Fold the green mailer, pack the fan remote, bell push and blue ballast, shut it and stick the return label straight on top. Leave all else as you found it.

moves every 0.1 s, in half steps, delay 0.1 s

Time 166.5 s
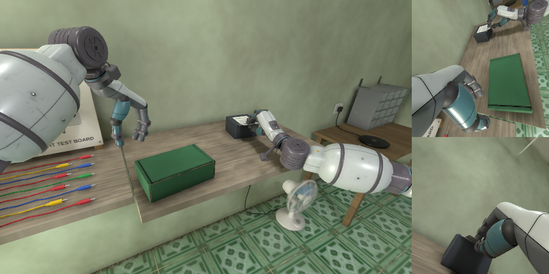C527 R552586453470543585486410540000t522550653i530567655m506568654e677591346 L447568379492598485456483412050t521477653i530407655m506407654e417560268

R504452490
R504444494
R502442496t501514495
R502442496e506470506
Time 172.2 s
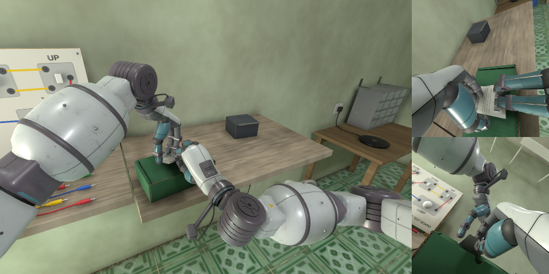C527 R484583374453543577478410536000t522550653i531565654m506566654e624610356 L471585384494599485463484408049t521477653i530409654m506408654e422568274

Lm500499501
Li500496501m500498501
Rt501510496i499491496m500495497
R500500500t500504499i500497499m500498499 L498518500i500495501
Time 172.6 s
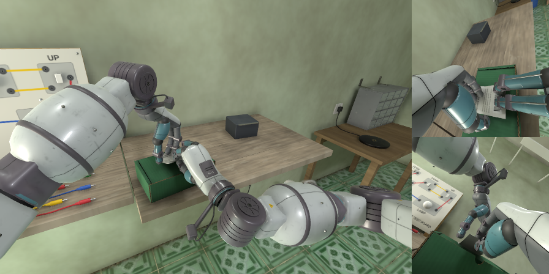C527 R484583374453543577478410536000t522550653i531566654m506566654e624610356 L471585384494599485463484408048t521477653i530409654m506408654e422569273

Rt500499500i500501500m500501500 L498520500
L496522500i499494501m500497501
R500500500t500499500i500501500m500501500 L496524500
R502500498i500501500m500502500 Li499493501
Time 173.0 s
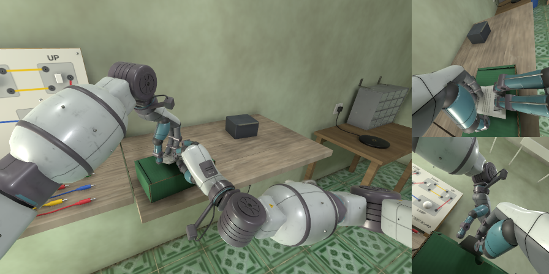C527 R484583374453543577478410536000t522548653i531567654m506567654e624610356 L471585384494599486463485408048t521477653i530409654m506408654e422569273

R502500496t500498499i500503500m500504500 Li500492501
R504500492t500494499i500507500m500507500 Lm501496501
R508498488t499493499i500508500m500507500 L496524500i500491501
R511496482t499495499
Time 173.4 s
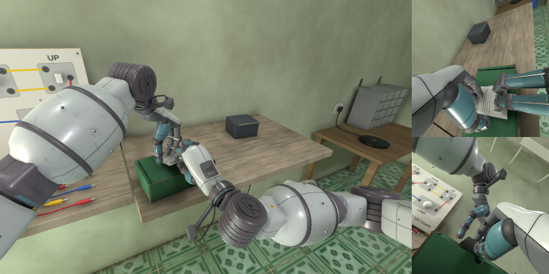C527 R484583374453543577478410536008t522543654i531570654m506571654e624611356 L471585384495599486463485408048t521477653i530410654m506408654e421569273

R513496478t499498499i499503500 Li499490502m500495502
R515498476e504500498 Li499489502m499494502
R517496472t500502499e506498498 Li499488502
R517496472t500503499e504500498 Li499487501
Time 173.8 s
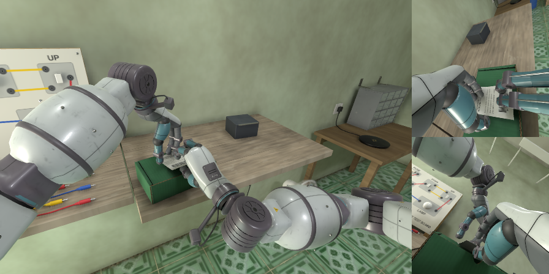C527 R486583371453542577478409536020t521536653i530575654m506576654e626611355 L471585384495599486462485409048t521477653i530410654m506408654e421569273

R513496476t500504499e502502498 Li499487501
R508500484t500505499e500502498 Li499487501
Rt500505499 Li499487501
hold
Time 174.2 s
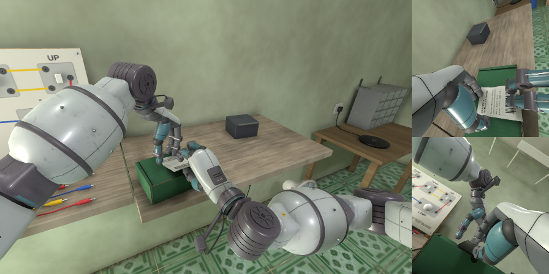C527 R489582367453542577478409536018t521537653i530576654m506576654e626611355 L471585384495599486463485408050t521477653i530407654m506406655e421569273

R500500500t500504499
Rt501500500m500499500
Rt500499500i500497500m500496500
R498504502 Li499488501
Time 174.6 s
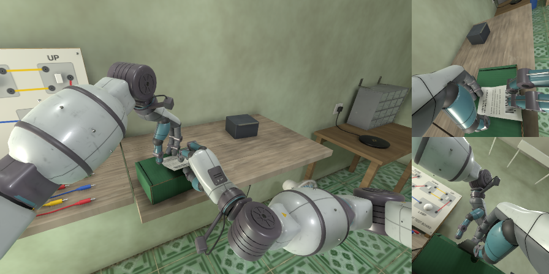C527 R489582367453542577478409536016t521540653i530576654m506576654e626611355 L471585384495599486463485408050t521477653i530407654m506406655e421569273

R498504504t500499500i500496500m500496500 L494524502m499497501
R498504506i500496500m500496500 L496520502
R496504506500502500500i500496500m500496500 L496508498m500498501
R496504506i500496500m500496500 L496492494i500489501m500499501
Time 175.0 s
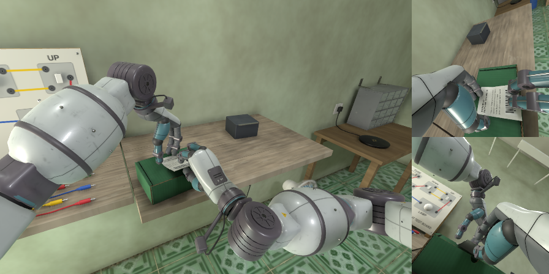C527 R489582367453542577478409536013t521538653i530571654m506571654e626611355 L471584384495599486463485408051t521477653i529406655m505405655e421569273

Ri500496500m500496500 L486482484
R498500504i500496500m500496500 L473476471498498502500i501497500m500502499
Rt500501500i501500500m500501500 L453478455i501508500m500503499
Rt500507499i500498499m500500499 L442490448i500510499
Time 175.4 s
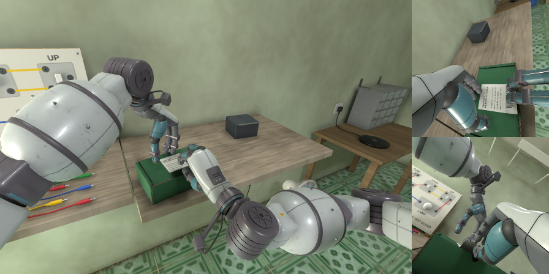C527 R488583368453542578478409536007t521539653i530567654m506566654e626612355 L468582380494599484464483408057t521477653i529396656m505404656e420567271

Rt501513497i500494497m500498498 L445508456i500509499e470502447
R500502500t502516495i499491496m500496498 L461520469
L480526483
Rt502512496i500492497m500495498 L494528494
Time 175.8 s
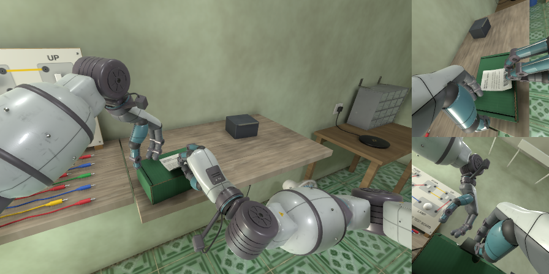C527 R488582368453542578478409536000t521546651i530564653m506565653e626611355 L458582371494599484464483408051t521477653i530406655m505406655e414568261

L498524500
L500516500
Rm501496499 L498516500
hold
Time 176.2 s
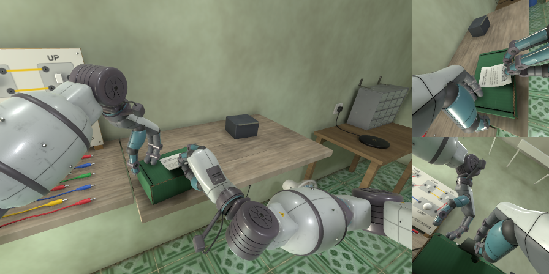C527 R488582368453542578478409536000t522546651i530562653m506564653e626612355 L457585371494599485464484408050t521477653i530408654m505407654e413570259

Li500499501m501499500
Rm500496498 Li500498501
hold
Lm500499500
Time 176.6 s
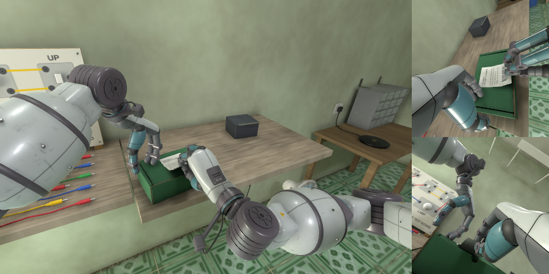C527 R488582368453542578478409536000t522546651i530562653m506564653e626612355 L457585371494599486464484408049t521477653i530408654m506407654e413570259

R498504502 Lm500499500
R496504504 Li500497501
hold
hold
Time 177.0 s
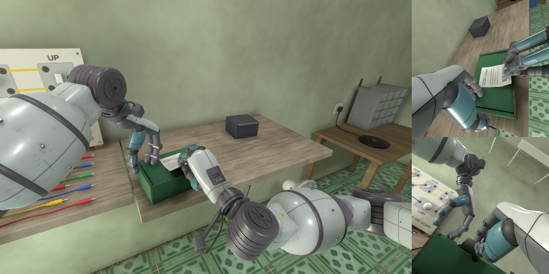C527 R488583368453542578478409536000t522546651i530562653m506563653e626612355 L457585371494599486464485408050t521477653i530408654m506407654e413570259

hold
R498496504496500498500 Li500496500
R494490508492500496500
R490482514488500492500
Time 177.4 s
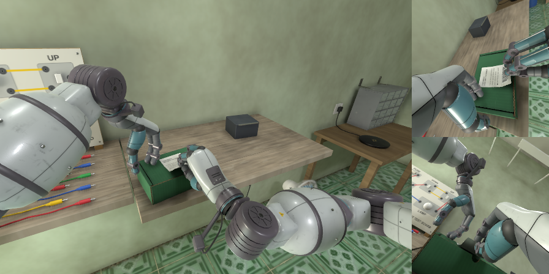C527 R488582368454543577478410537000t522546651i530562653m506563653e625611355 L457585371494599486464485408050t521477653i530408655m506406654e413570259

R487476518484500490500e481466521 Li500496501m499501501
R487470520482500487500
R487470520480500487500
R487470522480500487500 Li500495501
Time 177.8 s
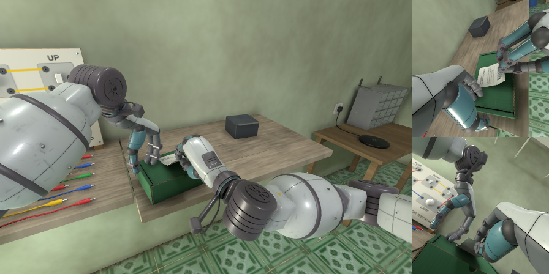C527 R486578371457554572472416546000t522547651i530562653m506563653e621606359 L457585371494599486464484408050t521477653i530408654m506407654e413570259

R485468522482500487500
R483468522482500487500e469458519
R483468524480500487500e469456519
R483470526480500487500e469458517
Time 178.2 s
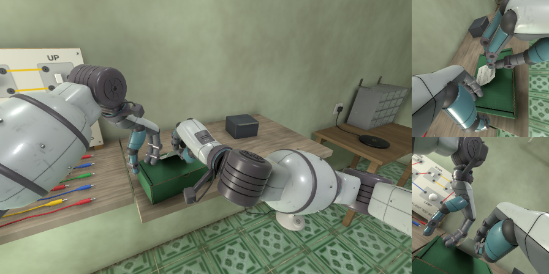C527 R484572374462566564465425556000t522547651i530562653m506563653e615598362 L457585371494599486464484408050t521477653i530408655m505407655e413570258

R483472526482500487500t500512496m500496498 Lm500499500
R483472528482500487500 Li500495501
R483474526482500487500
R483472522486500490500 Li500494501m501499500
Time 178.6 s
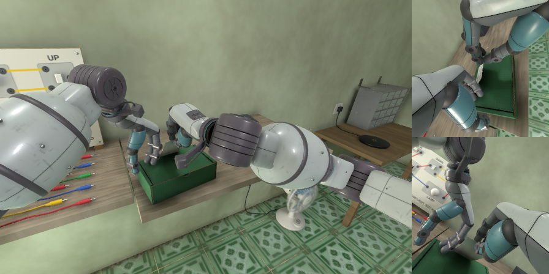C527 R481566379468578555459437566000t522547651i530562653m506563653e609590365 L457585371494599486464484408050t521477653i530407655m505407655e413570258

R487472518488500492500
R492476512
R496478508e494480506
R500488502506500504500
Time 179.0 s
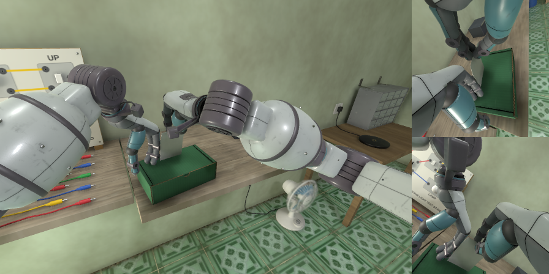C527 R478560382473584548455445570000t521547651i530562653m505563653e603585367 L457585371494599486464484408050t521477653i530407655m506406655e413570258

R504496494516500510500
R510506488526500517500
R512512484529500521500 Lm499500500
R513518482531500523500e542542487
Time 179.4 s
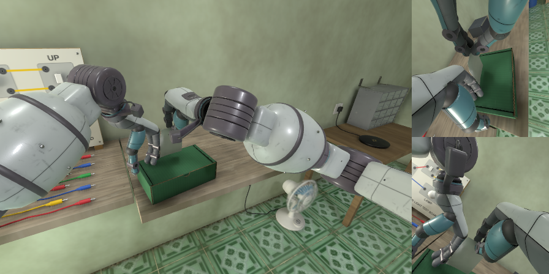C527 R479558381468577556459436565000t521547651i530562653m505563653e606586367 L457585371494599486464485408050t521477653i530407655m506406655e413570258

R511518482531500523500e540542487
R511518482533500523500e538544485 Li500494500
R510518484531500521500
R506516488524500517500
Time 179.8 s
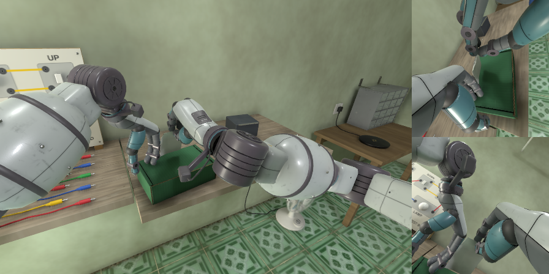C527 R482560378457556571471417548000t521547651i530562653m505563653e614595364 L457585371495599486464485408050t521477653i530407655m505406654e413570258

R504510492518498511500
Li500493501
R500504500504500502500 Lm501500500
R498504502
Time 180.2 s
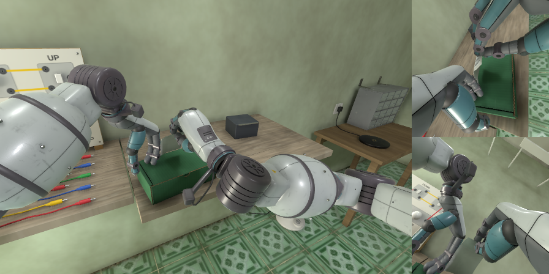C527 R483561376453543577477410536000t521547651i530562653m505563653e618600362 L457585371494599486464484408050t521477653i530407654m505407654e413570259

hold
Rt500511497m501495498 Lm500500501
hold
L498510500i500494502
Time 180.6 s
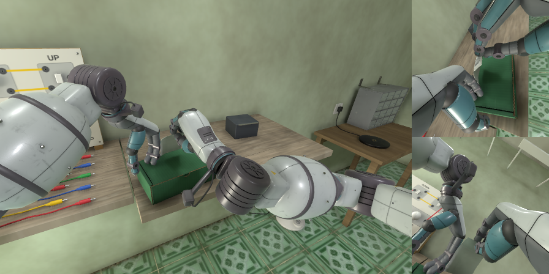C527 R483561376453542578478409536000t521547651i530562653m506563653e618601361 L457585371494599485464484408050t521477653i530407654m506407654e413570258

Rt500512496i499492497 L498500500
R498502504 L494486498
R496502504 L488468494
R494504508500502500500 L486458492i500501499m500500499
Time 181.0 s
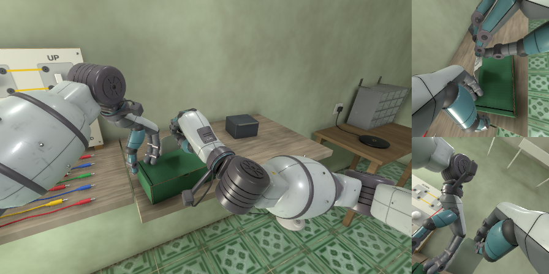C527 R483561376453542577478409536000t521547652i530562653m506563653e618601361 L457584370494599484464483408053t521477653i530402656m506407655e413569259

R490506514500504500500 L488464490i500505499
R485512520500504500500e486500500 L492484494i500505499
R485514522500504500500e488500500 L494496498
R490514516500504500500e490502498
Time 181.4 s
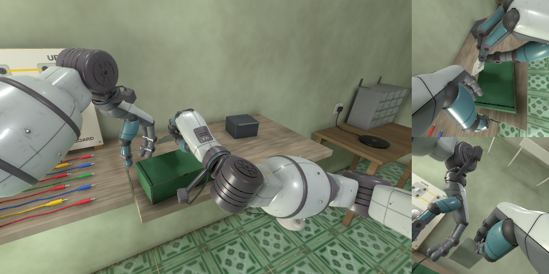C527 R481563379454542578479409536000t521547652i530562653m506563653e616601361 L454577368494599484464483408051t521477653i530405655m506407654e412566258

R494514508 L500500500500498500500
R500514502
R502512496
R506510490
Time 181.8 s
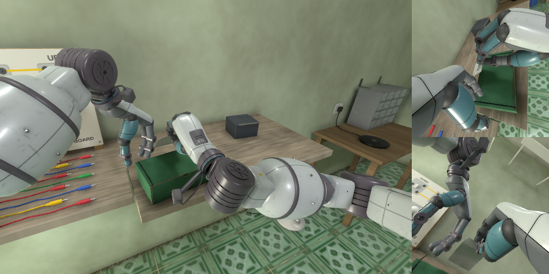C527 R479566381456542579479409537000t521547652i530562653m506563653e615602361 L454577368494599484465483408050t521477653i530406655m506407654e412566258

R511512482498500500500
R515514478498500498500
R517518478496500498500e510506498
R515520480496500496500e508504498
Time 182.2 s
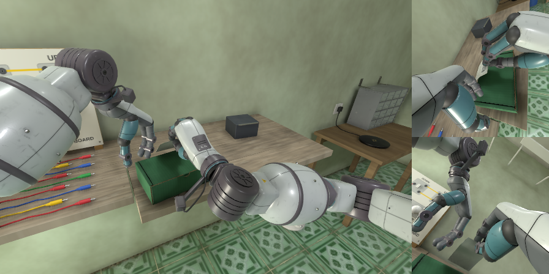C527 R481568378456543579479410538000t521547652i530562653m506563653e616604360 L454577368494599484465483408050t521477653i530406655m506407654e412566258

R510524484494500496500e506506496
R510526486492500496500 L506500504
R508526486492500494500m500494497 L514500508
R506526490492500494500 L532500517
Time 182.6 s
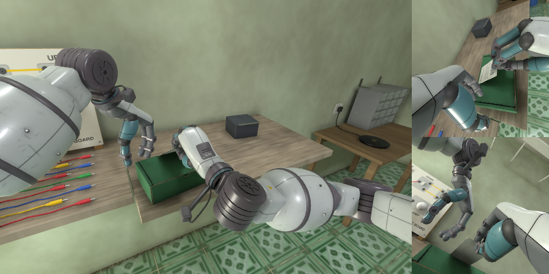C527 R484573374457547577477412541000t521547652i530562653m506563653e618606359 L454577369494599484465483408050t521477653i530406655m506407654e412566259

R504530494490500494500 L551498528e519492537
R504530496490502494500 L565500536e525490547
R504528498492500496500 L571498540
R500522498496500498500 L561510534
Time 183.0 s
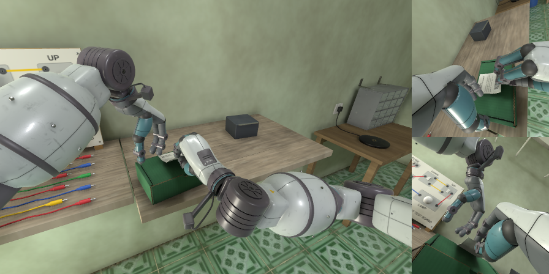C527 R485579373460554574473416547000t521547652i530562653m506563653e619608358 L463577374494598484465483408050t521477653i530407655m506407654e416565265

R500514500498500498500e504498500 L545520525
R498508500 L524532515
L510538506
L502540500
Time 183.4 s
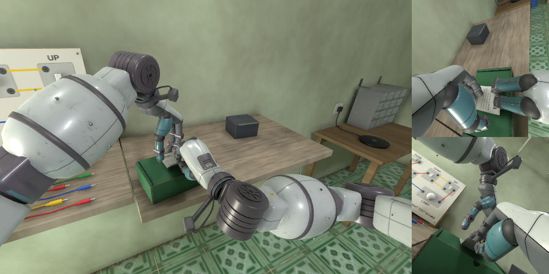C527 R485582372460556573472417548000t521547652i530562653m506563653e619608357 L473580379494598484465482408050t521477653i530407655m506407654e421566272

R500500500 L500532500
L498526498
L498530498
L498532498
